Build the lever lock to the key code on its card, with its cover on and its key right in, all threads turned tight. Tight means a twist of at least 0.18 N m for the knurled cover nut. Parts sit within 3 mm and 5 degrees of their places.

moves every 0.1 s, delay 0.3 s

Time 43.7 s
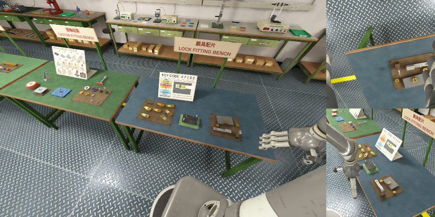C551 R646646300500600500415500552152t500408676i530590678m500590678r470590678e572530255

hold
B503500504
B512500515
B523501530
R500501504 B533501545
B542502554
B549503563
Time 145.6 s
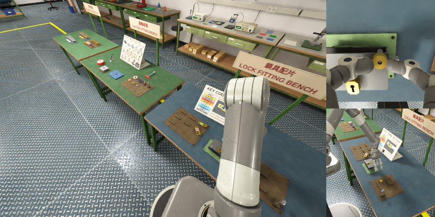C551 R619709326500600500564500423018t500478659i530594676m500518661r470598675e559563311

R499500501500508500500
R499500501500508500500
R499500501500508500500
R499500501500508500500
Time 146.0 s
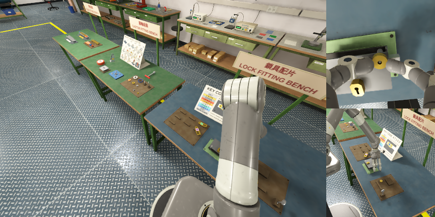C551 R619709326500600500554500416017t500478659i530594676m500518661r470594676e557564312

R499500501500508500500
R499500500500508500500
R498500500500509500500
R498500501500509500500
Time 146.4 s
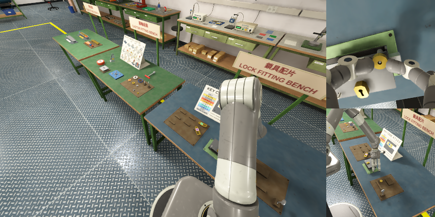C551 R619709326500600500544500410017t500478658i530594676m500518661r470594676e556565313

R499500501500509501500
R499500501500509501500
R499500501500509500500
R499500501500509500500
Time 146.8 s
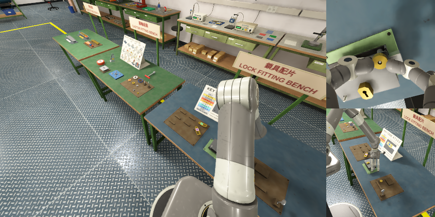C551 R619709326500600500534500406017t500478659i530594676m500518661r470594676e555566313

R498500501500510500500
R499500501500515500500
R499501501500520500500
R499501501500517500500
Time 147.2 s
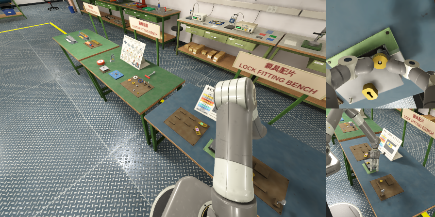C551 R619709326500600500523500403018t500478659i530594676m500519661r470594676e553567314

R499500501500510500500
R499500501500506500500
R499500501500506500500
R499500501500506500500e495504503
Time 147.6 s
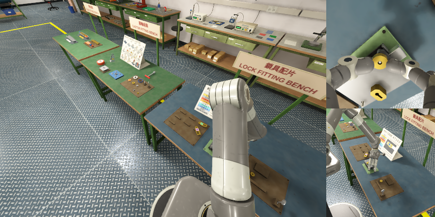C551 R619709326500600500500500400017t500478659i530594676m500518661r470594676e551569316

R499500502500505500500
R499500502501504500500
hold
R499500502500501500500
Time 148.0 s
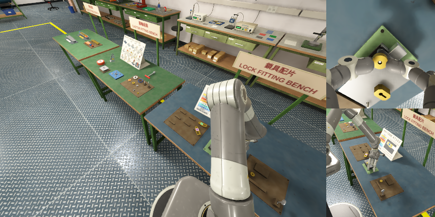C551 R619709326500600500492500400017t500478659i530594676m500518661r470594676e549570317

hold
hold
R500500500500500500500
hold
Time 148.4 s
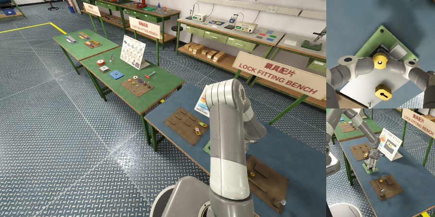C551 R619709326500600500490500400017t500478659i530594676m500518661r470594676e549570317

hold
hold
Rt500515491m500473483
Rt500507497m500488494
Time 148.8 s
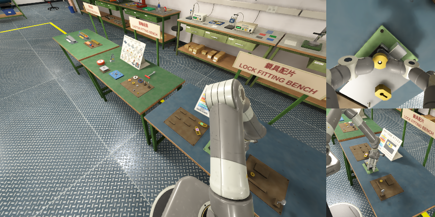C551 R619709326500600500491500400017t500478659i530594676m500518661r470594676e549570317

Rt500499500m500501500
Rt500498500m500502500
Rt500496500m500504500
Rt500495500i500502499m500506500r500502499
Rt500497499i500514493m500504499r500514493
Ri500517491r500517491
Rt500500499i500520488m500500499r500521488
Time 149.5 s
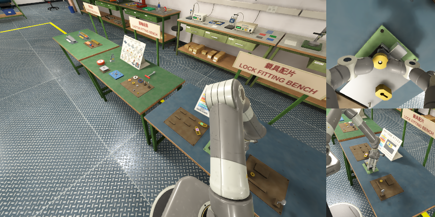C551 R619709326500600500490500400021t500476659i530594676m500521661r470594676e549570317

Rt500501500i500515490r500515490
Ri500512491r500512491
Ri500509493r500506495
Rr500505496
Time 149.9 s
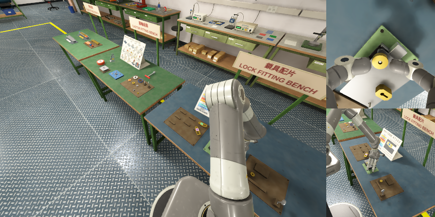C551 R619709326500600500490500400026t500474657i530613666m500523660r470615665e549570317

Rr500505496
R502494498500498500500
R504488496500494500500
R510488488500483500500
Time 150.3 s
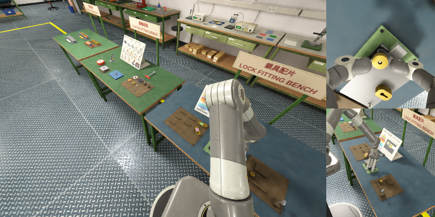C551 R619709326500600500490500400025t500475658i530624657m500523660r470622659e549570317

R518493478500469500500
R524497473500461501500
R525499471500458501500
R524500470500457500500
